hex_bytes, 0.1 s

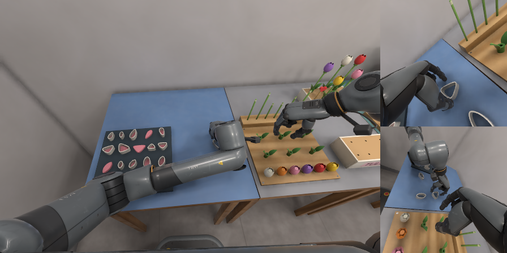R 310 443 320, 0 100 -2, -90 0 43, 19, tips 16 22 124, 26 71 125, 6 44 75, -13 40 67. L 119 577 375, 0 100 -1, 7 0 -100, 31, tips 17 -14 124, 26 -79 125, 6 -44 75, -13 -40 66. Base. Head -2 52. Camera 617, 0 79 61, 100 0 0

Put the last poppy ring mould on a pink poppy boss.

800800800800800800CC88008008008008008008008008008008008008037FD837800800800AC8800800800800800800800800800800800800800800800800800
